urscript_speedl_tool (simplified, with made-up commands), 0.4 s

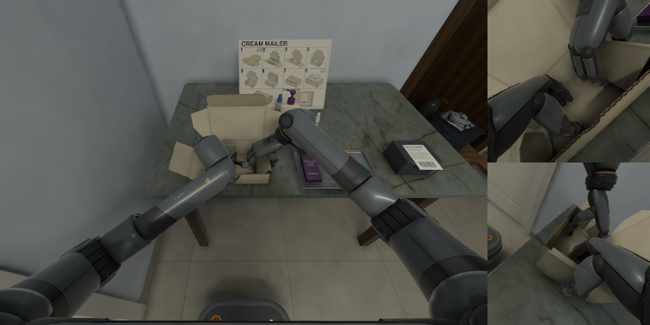R 68 564 457, 0 100 0, -100 0 -1, 37, tips 17 19 124, 26 73 125, 6 72 125, -15 76 121. L -52 565 450, 0 100 0, -15 0 -99, 44, tips 17 -16 124, 26 -77 124, 6 -77 125, -15 -78 121. Base. Head 0 50. Camera 1334, 0 76 64, 100 0 0

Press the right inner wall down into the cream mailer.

right: speedl(in_tool([0.000, -0.014, -0.001, 0.00, 0.00, 0.00]), a=5)
right: rq_move(250)
right: set_thumb([0.005, 0.063, -0.022])
right: set_index([-0.003, -0.031, -0.009])
right: set_middle([0.000, -0.014, -0.006])
right: set_ring([0.000, -0.009, -0.002])
left: speedl(in_tool([0.000, 0.000, 0.000, 0.00, 0.00, 0.00]), a=5)
left: rq_move(128)
left: set_thumb([-0.001, 0.003, 0.000])
left: set_index([0.000, -0.004, 0.002])
left: set_middle([0.000, 0.000, 0.000])
left: set_ring([0.000, 0.000, 0.000])
set_base([0.000, 0.000, 0.002])
set_head([0.00, 0.00])
